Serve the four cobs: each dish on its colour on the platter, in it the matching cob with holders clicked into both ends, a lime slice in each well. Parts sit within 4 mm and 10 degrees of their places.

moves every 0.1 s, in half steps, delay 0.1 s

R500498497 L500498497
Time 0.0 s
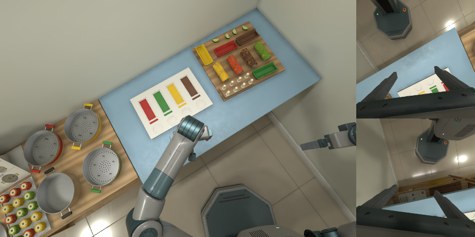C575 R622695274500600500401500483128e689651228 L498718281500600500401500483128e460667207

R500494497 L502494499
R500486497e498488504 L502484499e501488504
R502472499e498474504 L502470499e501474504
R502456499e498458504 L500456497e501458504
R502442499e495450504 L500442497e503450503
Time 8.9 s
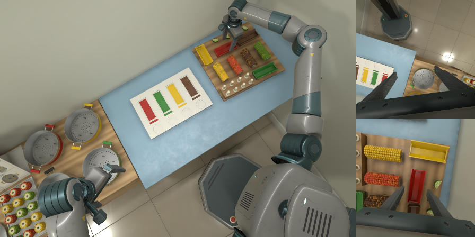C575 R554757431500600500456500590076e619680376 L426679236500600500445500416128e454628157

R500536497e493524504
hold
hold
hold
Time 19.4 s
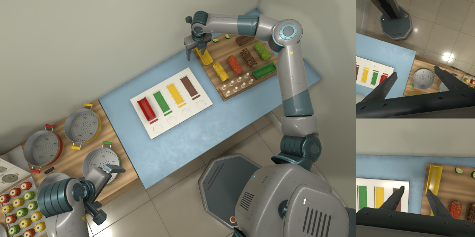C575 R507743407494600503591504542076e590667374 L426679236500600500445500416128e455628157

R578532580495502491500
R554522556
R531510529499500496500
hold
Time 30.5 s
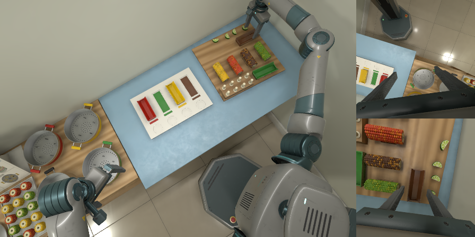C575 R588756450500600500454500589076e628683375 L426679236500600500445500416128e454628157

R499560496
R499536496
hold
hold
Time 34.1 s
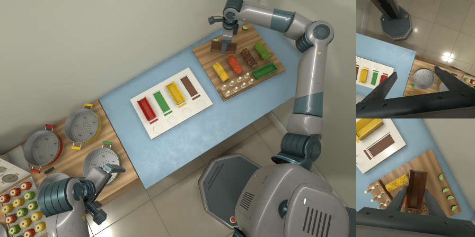C575 R541736411501600501522499598057e618671375 L426679236500600500445500416128e455628157

R376500388498554501500e401466496
R375502391498554501500e393468493
R377510393498556501500e389472488
R382532396498558501500e387482487
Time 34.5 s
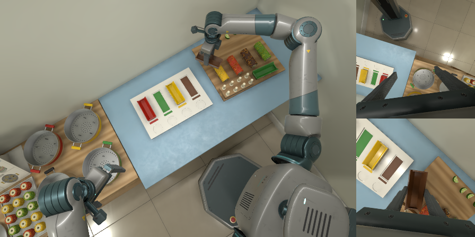C575 R521737393501600500550499586057e603665374 L426679236500600500445500416128e455628157

R392558404498558501500
R410582419500556503500
R429594434500550503500
R453584456500538503500
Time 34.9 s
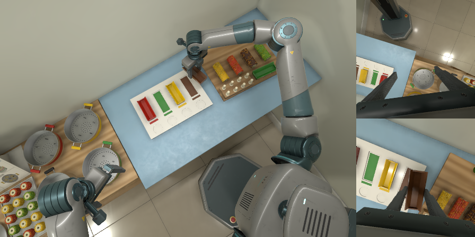C575 R502745377501600500576499565057e586663372 L425679236500600500445500416128e455627157

R471562473500526500500
R485534486500516500500
hold
hold
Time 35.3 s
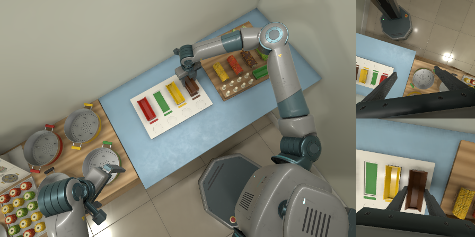C575 R495757372501600499586500550057e578667372 L425679236500600500445500416128e455627157

hold
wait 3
R504498499
hold
R503498500
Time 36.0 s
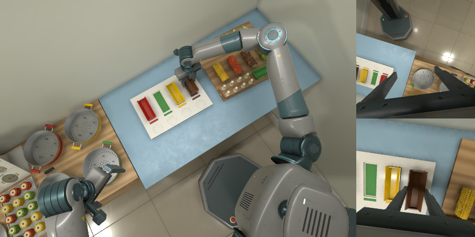C575 R495757371501600499587500549057e577668372 L425679236500600500445500416128e455627157

hold
R502498499
hold
hold
R502506499
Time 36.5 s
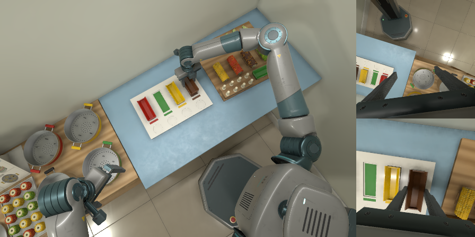C575 R495758372501600499587500549057e578668372 L425679236500600500445500416128e455627157

R502516499501498502500
R504532499
R504542499e491518502
R504540499501500502500e490514501
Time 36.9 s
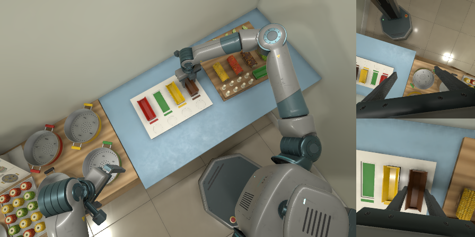C575 R495761372500600500587500550057e577669372 L425679236500600500445500416128e455627157

R502530499
R500516497
R500506497500500500515
hold
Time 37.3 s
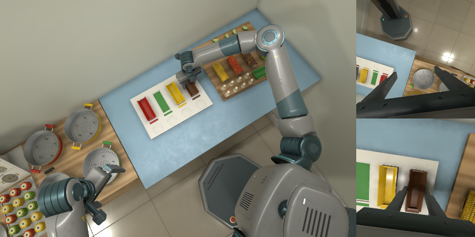C575 R495766372500600500587500550058e577671372 L425679236500600500445500416128e455627157

R502500499
hold
hold
hold
R502482499
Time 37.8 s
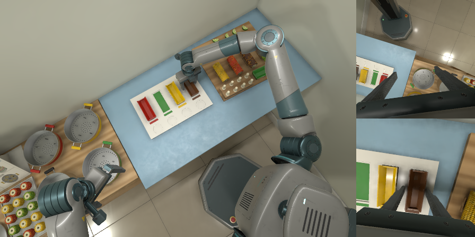C575 R495767372500600500587500550072e576671372 L425679236500600500445500416128e455627157

R503462497
R502428493
R504404483
R504400456
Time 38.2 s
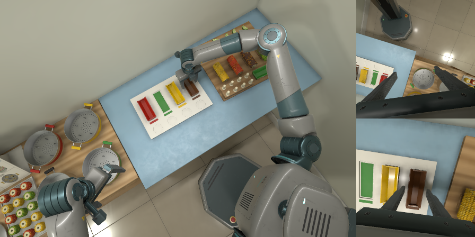C575 R495760371500600500587500550072e578669372 L425679236500600500445500416128e455627157

R508412421
R512432386e495450483
R515444362e487448479
R516450351e478448474
